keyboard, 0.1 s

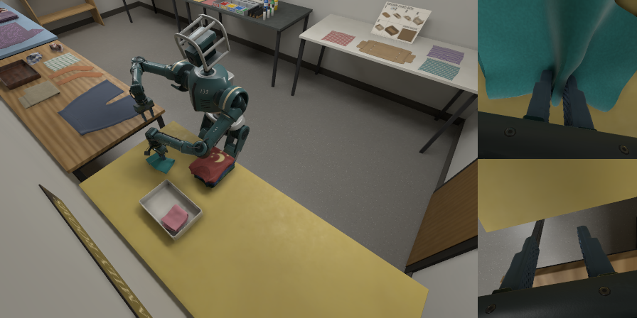R -594 970 1112, 0 100 0, -66 0 -75, 45. L -499 1105 891, -1 100 0, -79 -1 62, 14. Base. Camera 1125, -1 78 62, 100 2 0

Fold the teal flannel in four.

L> r8 x5
